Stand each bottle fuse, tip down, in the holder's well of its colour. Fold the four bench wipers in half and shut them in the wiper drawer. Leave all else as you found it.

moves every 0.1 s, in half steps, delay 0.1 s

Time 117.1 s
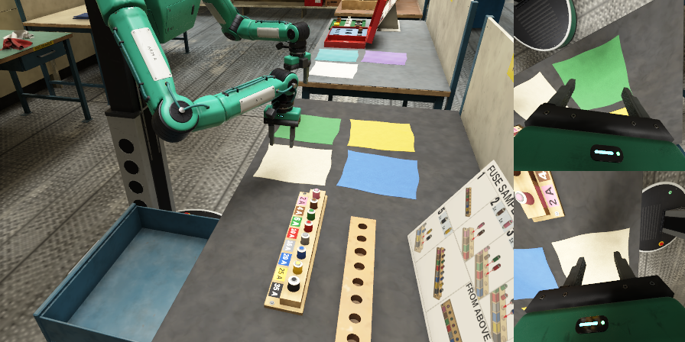C533 R516659534500600500404500526055e443603475 L537649641500600500580500560085e471601707

R513524497 L495522426500532500495
R513524496 L495522426500532500500
R513522496 L495524426500532500495
R511524497500498500500 L494524425500534500500
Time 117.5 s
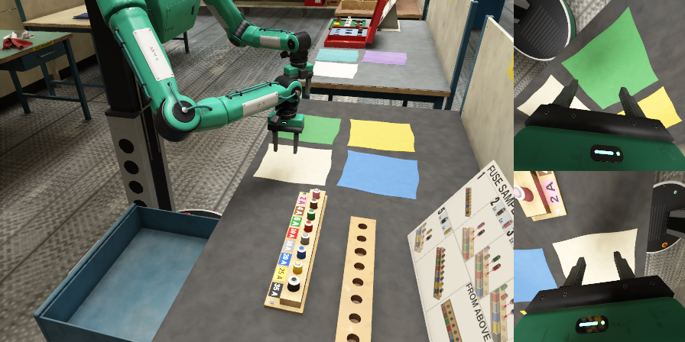C533 R519664534500600500403500526055e445604477 L536654625500600500592500539075e477605697

R508524497 L493524427500534500496
R508524497 L493524427498532499500
R507524499 L495524426498532499495
R505526498 L495524426500532500500
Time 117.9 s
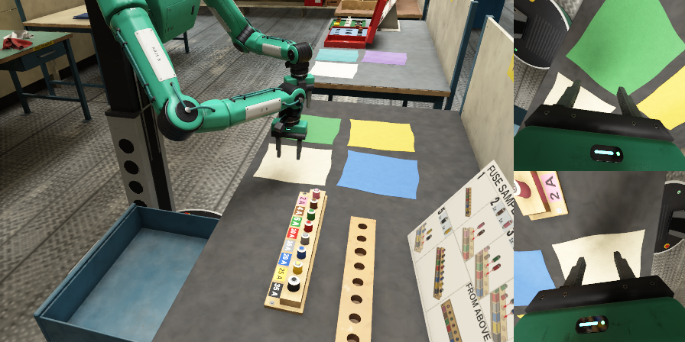C533 R521670533499600500403499525055e446605479 L535660609500600500599500515066e483608686

R503528499 L495524426500532500495
R501528498 L495524426500532500500
R500528500 L494524427499532497496
R499526502 L494526432499532497500
